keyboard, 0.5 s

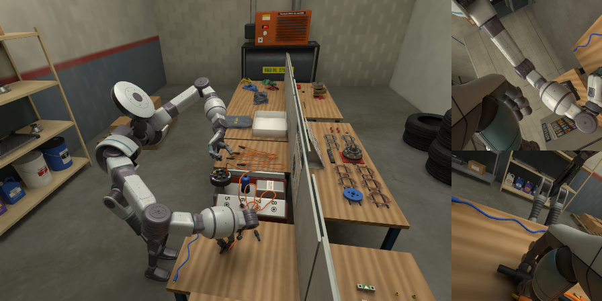R -50 1118 860, -9 99 -6, -86 -4 51, 13, tips 21 42 153, 34 76 155, 9 74 154. L -34 715 1133, 56 16 -81, 83 0 56, 50, tips 21 -23 153, 33 -93 155, 9 -93 154. Base. Camera 1148, -2 52 85, 100 4 0

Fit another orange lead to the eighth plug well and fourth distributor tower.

R> d7 r31 s52 e1 x13 thumb -1 -7 5 index 0 5 2 middle 0 4 2
